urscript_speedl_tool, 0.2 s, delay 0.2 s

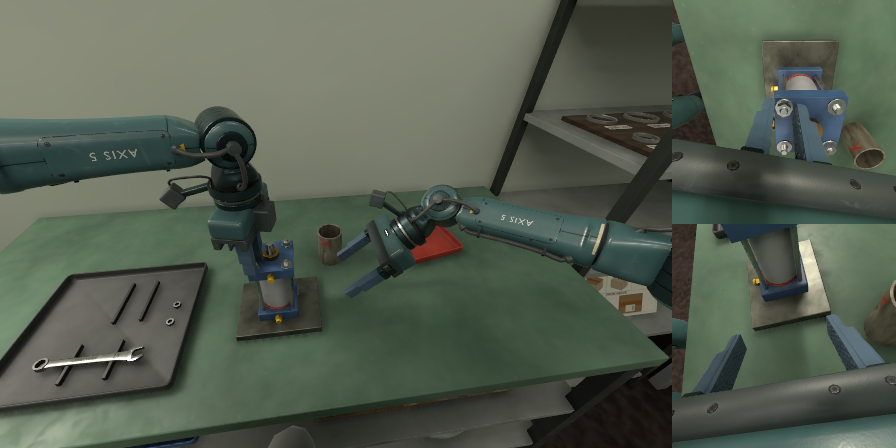R 23 407 383, -76 64 -11, -13 1 99, 85. L -136 337 338, -1 100 0, 10 1 99, 21. Base. Camera 501, 0 61 79, 100 0 0

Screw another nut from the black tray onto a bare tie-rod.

speedl(in_tool([0.000, 0.000, 0.000, 0.00, 0.00, 0.00]), a=5) # right
rq_move(57) # right
speedl(in_tool([0.001, 0.000, 0.002, 0.00, 0.00, -0.02]), a=5) # left
rq_move(255) # left
set_base([0.000, 0.000, 0.00])
